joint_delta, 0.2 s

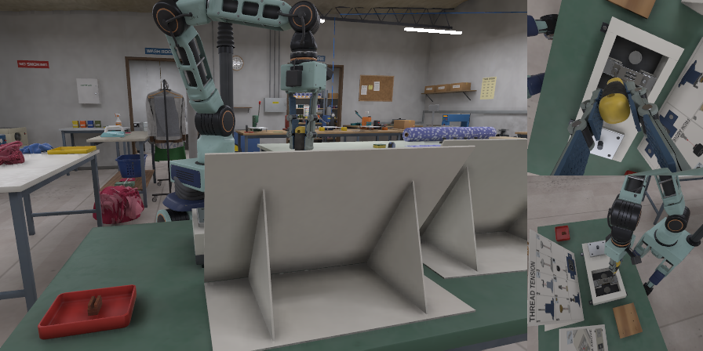R joints 70 37 91 106 -38 78 -67, 448 -37 245, 0 0 -100, 99 13 0, 30. Torso joints 359. Base. Camera 960 -654 318, -71 68 -20, 69 72 0

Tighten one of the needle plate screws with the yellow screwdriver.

R493567547500442548252471 B500500500
